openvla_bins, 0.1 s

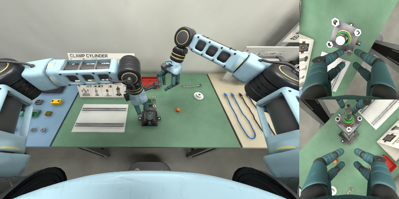R 81 -72 528, -25 74 62, -70 -58 41, 23, tips 19 -19 131, 19 19 131, -19 19 131, -19 -19 131. L -41 36 489, 8 55 83, 38 75 -54, 23, tips 19 19 131, 19 -19 131, -19 -17 130, -19 17 130. Base. Head 0 54. Camera 617, 0 -58 -81

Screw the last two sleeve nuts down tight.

125 130 128 127 123 123 52 128 128 128 128 128 128 128 128 128 128 128 128 129 129 128 132 122 109 51 128 128 128 128 128 128 128 128 128 128 128 128 128 128 128 128 128
